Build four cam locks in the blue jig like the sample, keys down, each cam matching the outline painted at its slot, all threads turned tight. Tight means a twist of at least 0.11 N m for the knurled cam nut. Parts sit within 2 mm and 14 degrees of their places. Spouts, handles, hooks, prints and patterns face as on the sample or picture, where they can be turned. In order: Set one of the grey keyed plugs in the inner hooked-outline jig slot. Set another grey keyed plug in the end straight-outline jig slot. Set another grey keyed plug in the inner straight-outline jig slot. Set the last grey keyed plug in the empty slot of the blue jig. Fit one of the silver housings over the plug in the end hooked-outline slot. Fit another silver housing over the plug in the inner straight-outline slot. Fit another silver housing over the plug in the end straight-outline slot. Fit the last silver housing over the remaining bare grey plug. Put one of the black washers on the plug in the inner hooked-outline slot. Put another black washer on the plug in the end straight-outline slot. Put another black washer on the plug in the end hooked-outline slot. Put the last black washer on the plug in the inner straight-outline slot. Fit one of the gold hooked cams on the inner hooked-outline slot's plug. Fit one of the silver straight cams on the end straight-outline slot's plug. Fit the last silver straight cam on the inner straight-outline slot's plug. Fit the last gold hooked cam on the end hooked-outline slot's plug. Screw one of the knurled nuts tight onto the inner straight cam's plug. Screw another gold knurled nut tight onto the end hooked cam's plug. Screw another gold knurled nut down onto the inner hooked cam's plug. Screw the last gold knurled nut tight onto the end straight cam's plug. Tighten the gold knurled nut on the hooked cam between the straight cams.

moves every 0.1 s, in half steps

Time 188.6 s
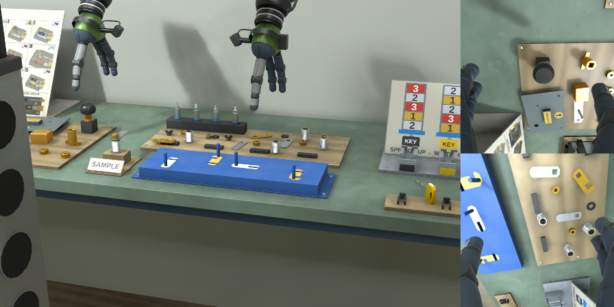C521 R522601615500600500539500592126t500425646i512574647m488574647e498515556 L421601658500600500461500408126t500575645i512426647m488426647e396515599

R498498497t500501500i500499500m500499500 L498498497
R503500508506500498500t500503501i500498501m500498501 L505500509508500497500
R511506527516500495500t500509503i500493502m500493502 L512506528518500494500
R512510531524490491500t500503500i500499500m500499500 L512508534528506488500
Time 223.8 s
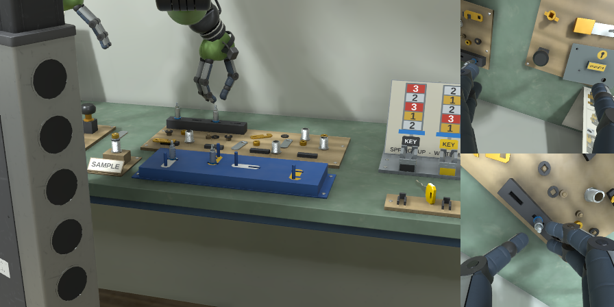C521 R494613656497600499419497442020t500481646i512518647m488518647e483535563 L412582654514599498402515510126t500575645i512426647m488426647e383530576

R499522497
R499530497
R499536497
R499538497
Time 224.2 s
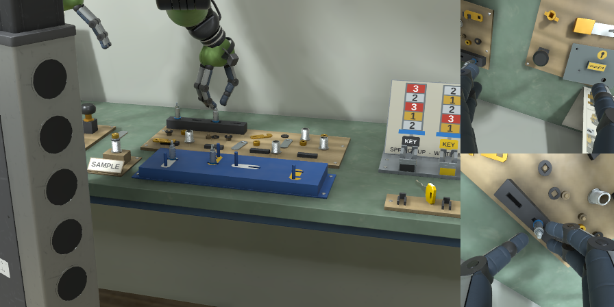C521 R494617656497600498419497442020t500481646i512518647m488518647e483535564 L412582654514599498402515510126t500575645i512426647m488426647e383530576

R498534499
R498528499
R498518499500498500500
hold
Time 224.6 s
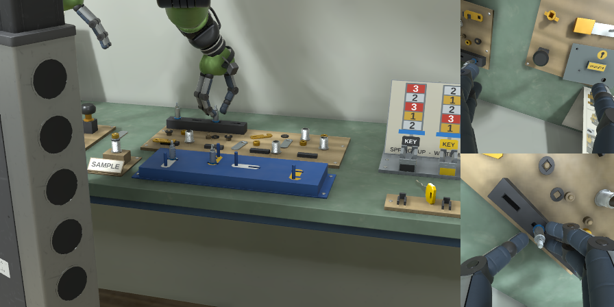C521 R494622656497600498419496441020t500481646i512518647m488518647e483534566 L412582654514599498402515510126t500575645i512426647m488426647e382530576

hold
R501498498500500500500t500505500i500496500m500495500
R501498498i500495500m500494500
Rt500505500i500495500m500494500
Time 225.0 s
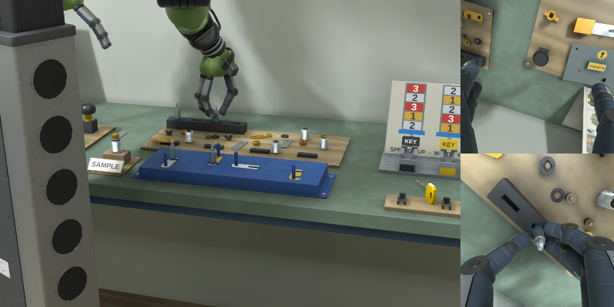C521 R494623656497600498419496441014t500484646i512516647m488515647e483534566 L412582654514599498402515510126t500575645i512426647m488426647e383530576

Rt500505500i500495500m500494500
Rt500505500i500495500m500494500
Rt500505500i500495500m500494499
Rt500506500i500495500m500493499
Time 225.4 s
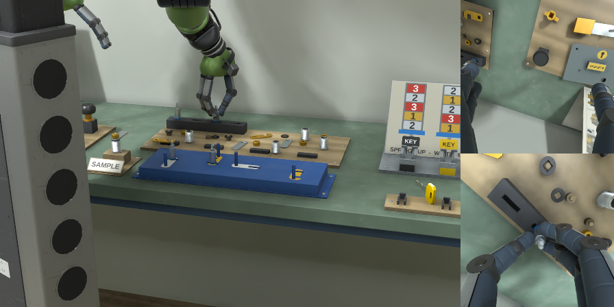C521 R494623656497600498419496441005t500489646i512511647m488510647e483534566 L412582654514599498402515510126t500575645i512426647m488426647e383530576

Rt500500499i500495500m500499499
Rt500502499i500497499m500498499
Rt500505497i500497498m500496498
Rt500508497i500497498m500495498
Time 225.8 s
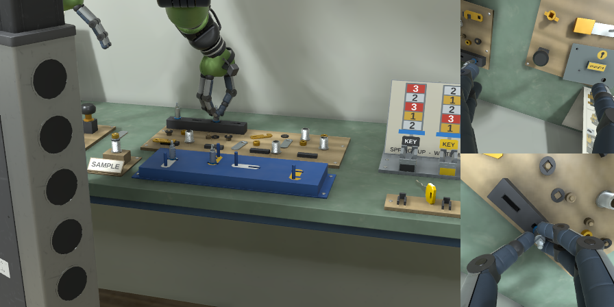C521 R494623656497600498419496441002t500489646i512509647m488508647e483534566 L412582654514599498402515510126t500575645i512426647m488426647e383530576

Rt500506498
hold
hold
R499482497
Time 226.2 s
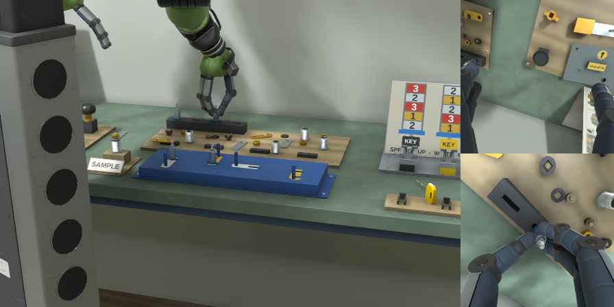C521 R494623656497600498419496441001t500491646i512509647m488508647e483534566 L412582654514599498402515510126t500575645i512426647m488426647e383530576

R501464496
R504446479
R512440457
R522452421
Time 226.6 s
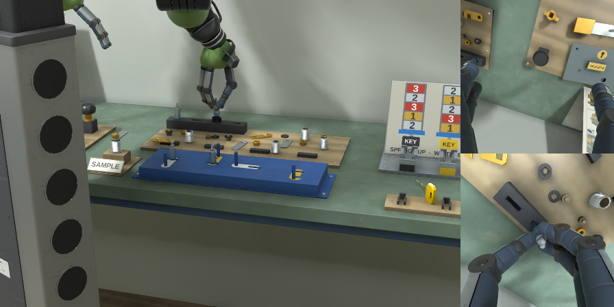C521 R495616654497600498419496441001t500491646i512509647m488508647e483535561 L412582654514599498402515510126t500575645i512426647m488426647e383530576

R532470391499500502500
R537486369t500506498
R540492361i500496498m500495498
R540496358
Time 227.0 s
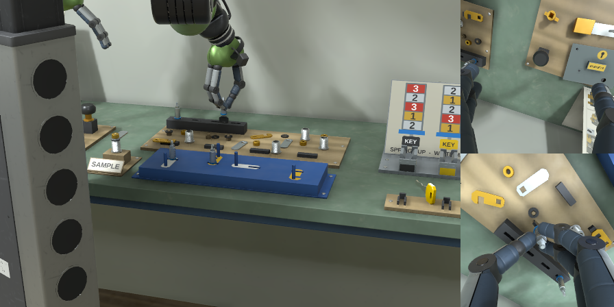C521 R500613636496600498419496441001t500491646i512509647m488508647e484538543 L412582654515599498402515510126t500575645i512426647m488426647e383530576

R540496358i500495498
R541498356
R540498358497500501500
R540498358t500504499i500496499m500496499
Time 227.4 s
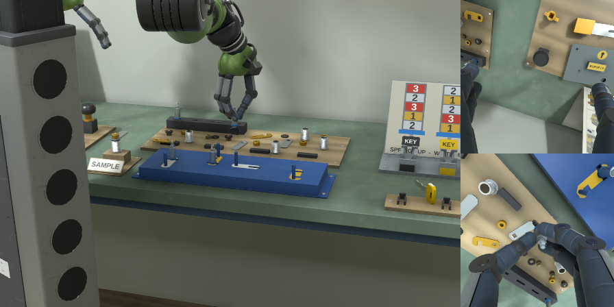C521 R507612615496600498419495441000t500491645i512509647m488508647e481537522 L412582654515599498402515510126t500575645i512426647m488426647e383530576

R540498358t500504498
R540498358
R538502364
R530516390500500500500
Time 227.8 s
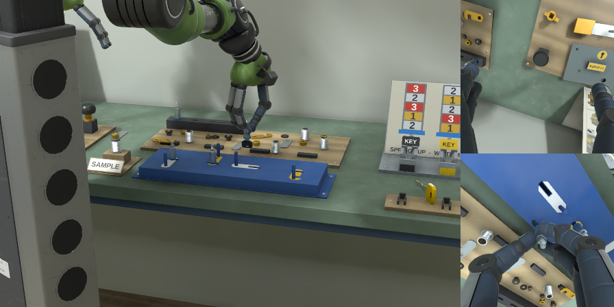C521 R513612593495600497419494441000t500491645i512509647m488507647e471532507 L412582654514599498402515510126t500575645i512426647m488426647e383530576

R521528422
R512528457
hold
hold
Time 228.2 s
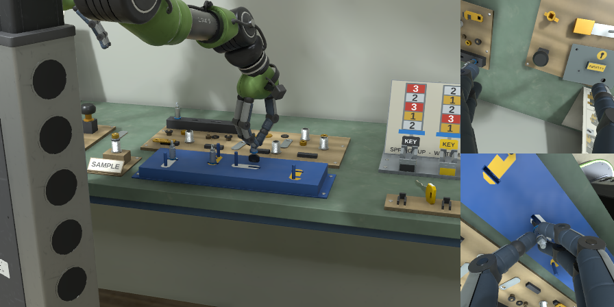C521 R516616583495600497419494441000t500491645i512509647m488507647e464529504 L412582654515599499402515510126t500575645i512426647m488426647e383530576

hold
hold
hold
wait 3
R501500503
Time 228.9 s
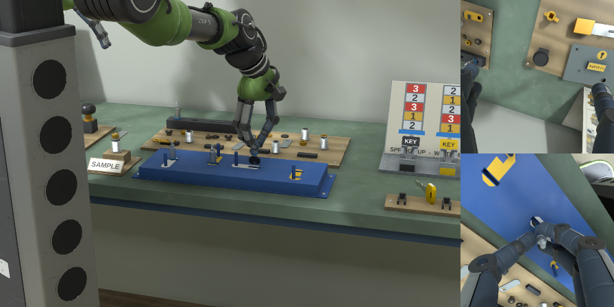C521 R516616583495600497419494441000t500491645i512509647m488507647e464529504 L412582654514599499402515510126t500575645i512426647m488426647e383530576

hold
hold
hold
hold
R500504500499504502500
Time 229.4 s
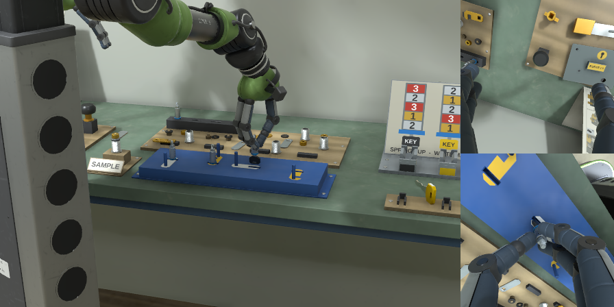C521 R516616583495600497419494441000t500491645i512509647m488507647e464529505 L412582654514599499402515510126t500575645i512426647m488426647e383530576

R502508501499506502500
R502512501499506502500
R502514501
R500516500
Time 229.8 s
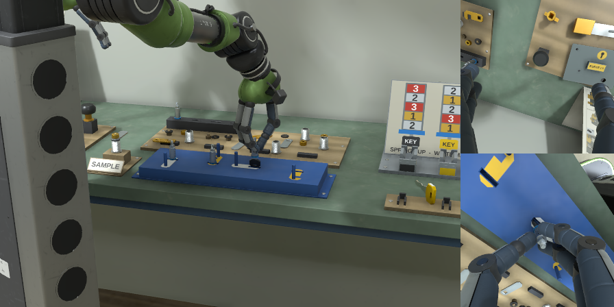C521 R516618583494600496418493443000t500491645i512509647m488507647e465530506 L412582654514599499402515510126t500575645i512426647m488426647e383530576

R499518502500502500500
R499522502
R500524500
R500522500
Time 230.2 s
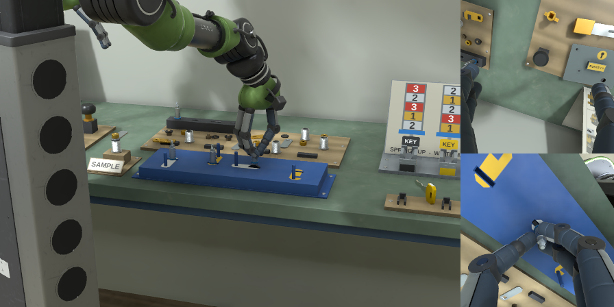C521 R516622584494600496417493444000t500491645i512509647m488507647e465530507 L412582654514599499402515510126t500575645i512426647m488426647e383530576

R500520500
R500514500
hold
hold
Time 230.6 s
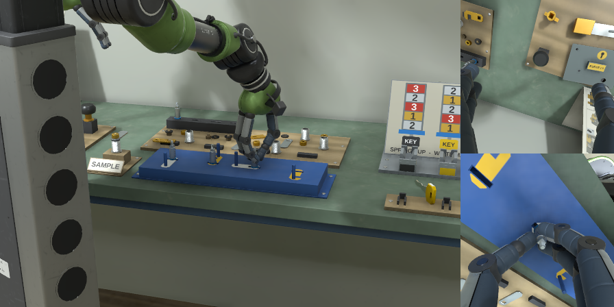C521 R516624584494600496417493444000t500491645i512509647m488507647e466531508 L412582654514599499402515510126t500575645i512426647m488426647e383530576

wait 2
Rt500501499i500499499m500500499
Rt500496500i500503500m500505500
Rt500492500i500506500m500508500
Rt500492500i500506500m500508500
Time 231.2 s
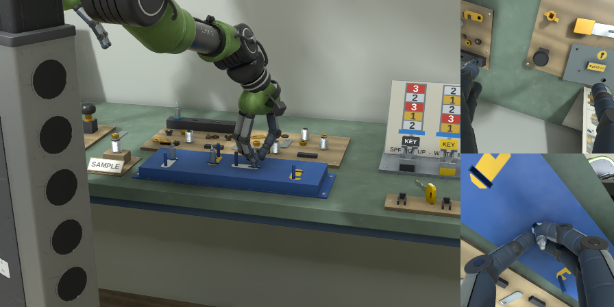C521 R516624584494600496417493444009t500486645i512513647m488512647e466531508 L412582654514599499402515510126t500575645i512426647m488426647e383530576

Rt500495500i500506500m500508500
Ri500503500m500503500
Ri500501500
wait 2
R500478500t500498500i500502500m500501500
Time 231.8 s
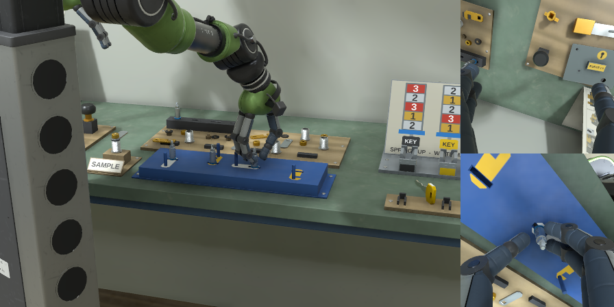C521 R516624584494600496417493444016t500483645i512516647m488516647e466531508 L412582654514599499402515510126t500575645i512426647m488426647e383530576

R498456503
R488436518500502500500
R475428541500504500500m500501500
R457442575500506500500
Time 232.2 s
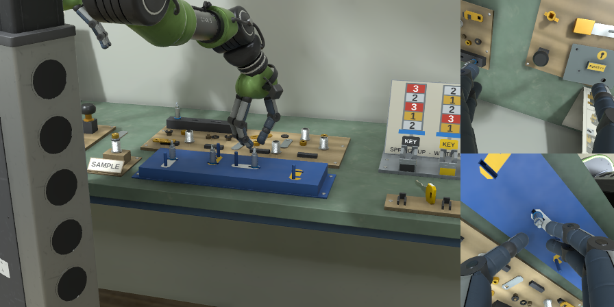C521 R514615587494600497417493445020t500481645i512518647m488518647e467530505 L412582654515599499402515510126t500575645i512426647m488426647e383530576

R441462603500510500500
R430480622501512498500
R425490630501512498500
R423492634501512498500
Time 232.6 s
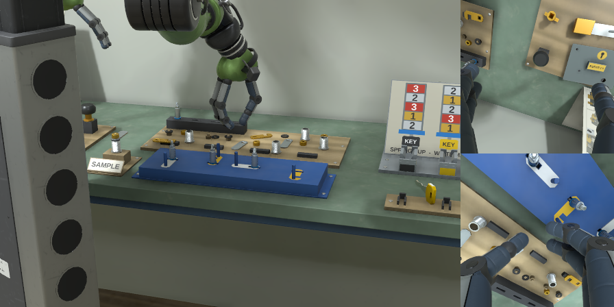C521 R504611605495600497414494450020t500481645i512518647m488518647e479534512 L412582654514599499402514510126t500575645i512426647m488426647e383530576

R420492634500512500500
R420492634500512500500
R420492634500512500500
R421492632501514498500
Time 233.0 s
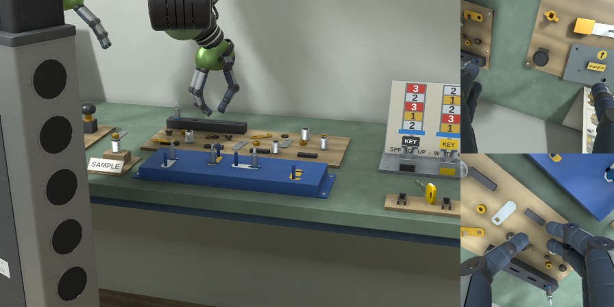C521 R492611626496600497411495456020t500481645i512518647m488518647e484538532 L412582654514599499402515510126t500575645i512426647m488426647e382530576

R421492632501514498500
R421490632503512499500
R421490632503512499500
R422492631501512498500
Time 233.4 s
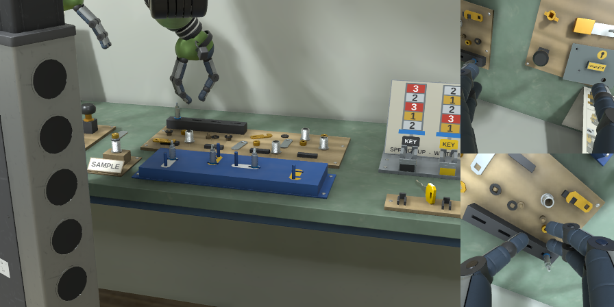C521 R480610646496600498408496462020t500481645i512518647m488518647e481537554 L412582654514599498402515510126t500575645i512426647m488426647e382530576

R425496626500512500500
R438510603500510500500
R455524574
R475524541
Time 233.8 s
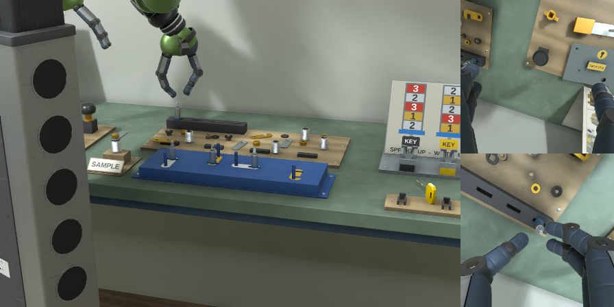C521 R471611661497600498406496466020t500481645i512518647m488518647e475530575 L412582654514599498402515510126t500575645i512426647m488426647e382530576

R488516518503502499500
hold
hold
hold
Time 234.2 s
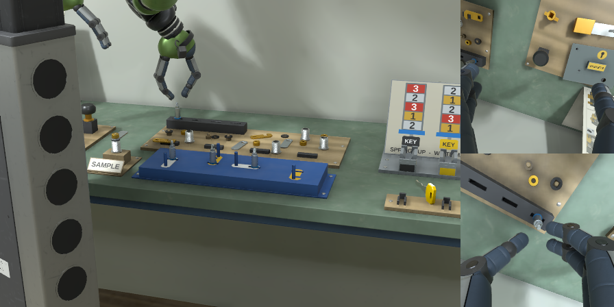C521 R470613664497600499406497467020t500481645i512518647m488518647e474528579 L412582654514599498402515510126t500575645i512426647m488426647e382530576

hold
R499498497
hold
R502502494
R504508491
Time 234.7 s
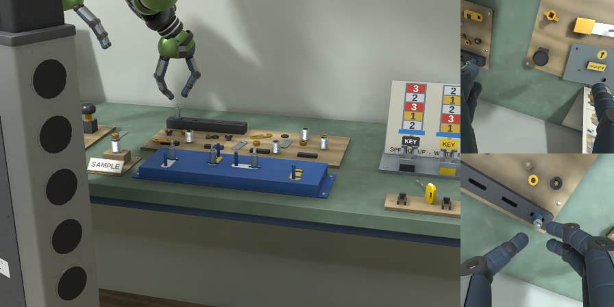C521 R470613664497600499406497467020t500481645i512518647m488518647e474528579 L412582654515599498402515510126t500575645i512426647m488426647e383530576

R505516489499500502500
R504524491
R502532494
R499536497
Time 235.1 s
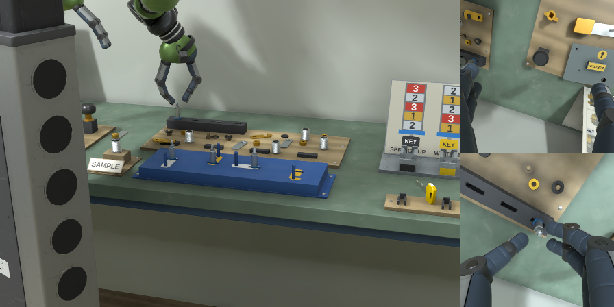C521 R470616663496600498406496467020t500481645i512518647m488518647e474528580 L412582654515599498402515510126t500575645i512426647m488426647e383530576

R498536499
R499530497
R499522497
hold
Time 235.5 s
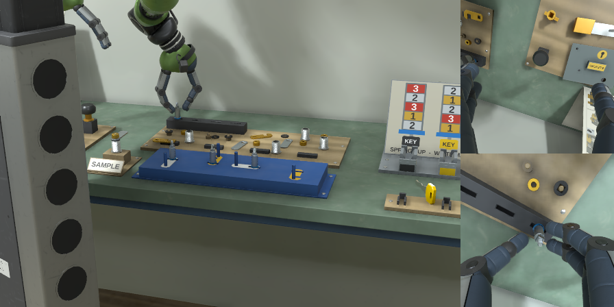C521 R470622663496600498406496467020t500481645i512518647m488518647e473527583 L412582654515599498402515510126t500575645i512426647m488426647e382530576

hold
hold
Rt500504500i500495500m500495500
hold
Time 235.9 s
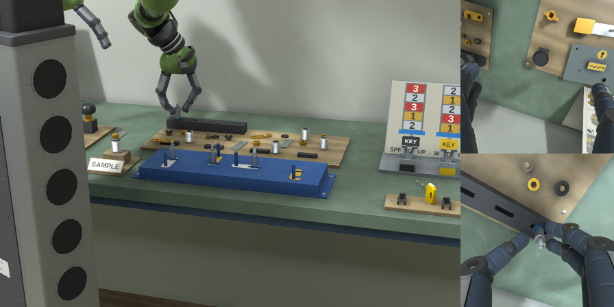C521 R470622663496600499406496467017t500483645i512517647m488516647e473526583 L412582654515599498402515510126t500575645i512426647m488426647e383530576

Rt500504500i500494500m500495500
Rt500504500i500494500m500494500
Rt500504500i500494500m500495500
Rt500504500i500494500m500494500
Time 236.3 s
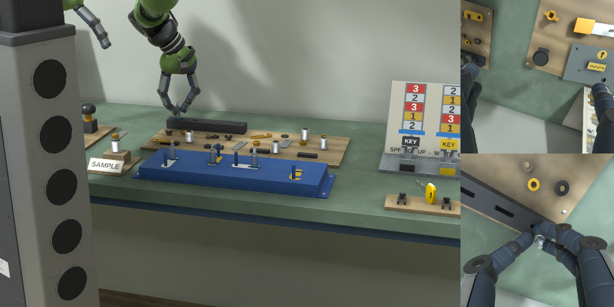C521 R470622663496600499406496467005t500487645i512510647m488510647e473526583 L412582654515599498402515510126t500575645i512426647m488426647e383530576

Rt500505500i500494499m500494499
Rt500501500i500498499m500499499
Rt500503498i500497498m500498498
Rt500505497i500496498m500497498
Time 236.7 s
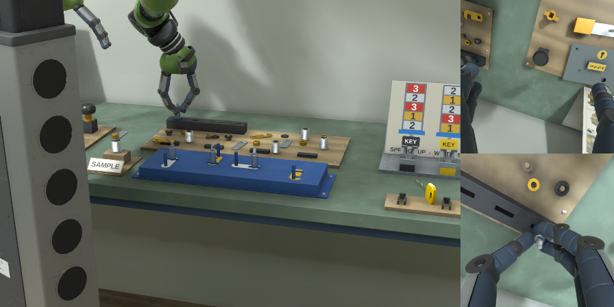C521 R470622663496600499406496467003t500488646i512508647m488508646e473526583 L412582654515599498402515510126t500575645i512426647m488426647e383530576

Ri500495498m500496499
hold
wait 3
R501498496
hold
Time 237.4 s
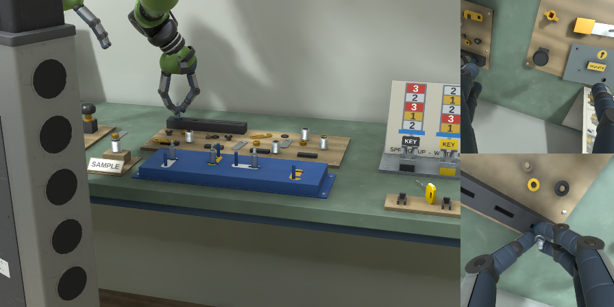C521 R470622663496600499406496467001t500489645i512508647m488507646e473526583 L412582654515599498402515510126t500575645i512426647m488426647e383530576

hold
hold
R499482497
R502464494
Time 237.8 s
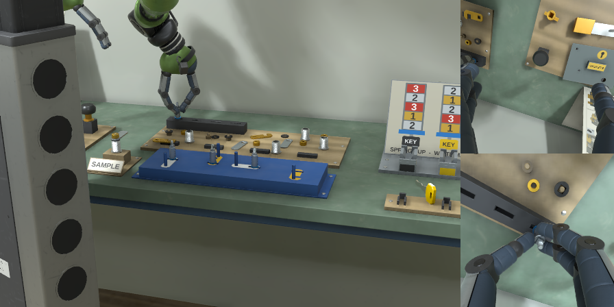C521 R470622663496600498406496467001t500489645i512508647m488507646e473527582 L412582654515599498402515510126t500575645i512426647m488426647e383530576

R511444483
R525438466
R548450436
R567468410
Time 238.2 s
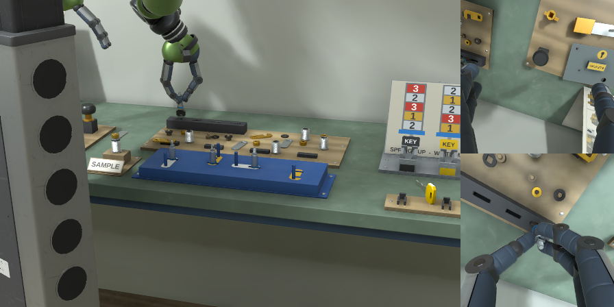C521 R472615660496600499406496467001t500489645i512508646m488507646e476531573 L412582654515599498402515510126t500575645i512426647m488426647e383530576

R581484390
R588492383
R589496381
R589498381
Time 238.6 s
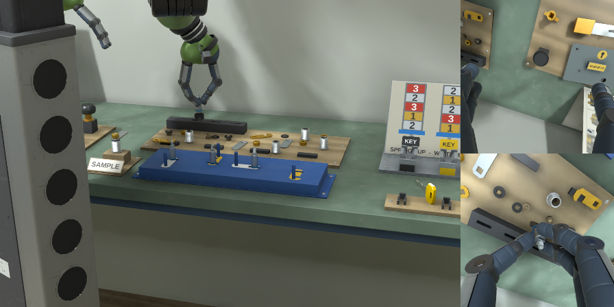C521 R486612642496600499406496467001t500489645i512508646m488507646e482537554 L412582654515599498402515510126t500575645i512426647m488426647e383530576

R589498381
R589498381
R589498381
R587498380
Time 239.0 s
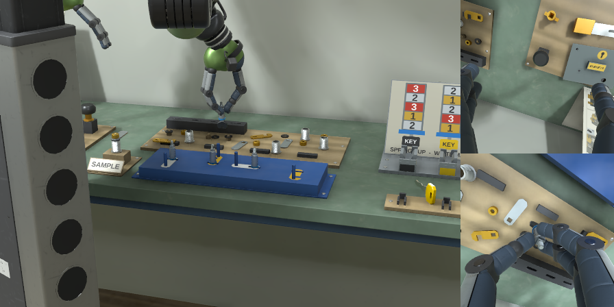C521 R498612627496600499406495467001t500489645i512508646m488507646e484538535 L412582654515599498402515510126t500575645i512426647m488426647e383530576

R586498382500500500500
R586498382
R588498383
R588498383
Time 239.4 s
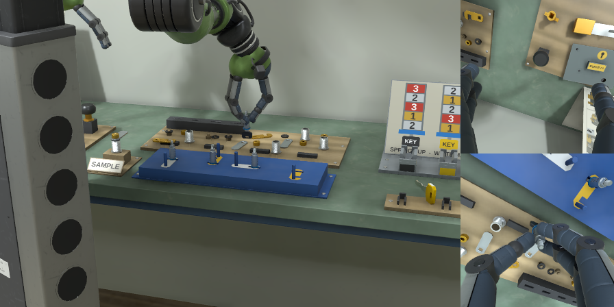C521 R514612607495600499406495467001t500489645i512508646m488507646e479536520 L412582654515599498402515510126t500575645i512426647m488426647e383530576

R588498383
R588500383
R587500385
R583504390
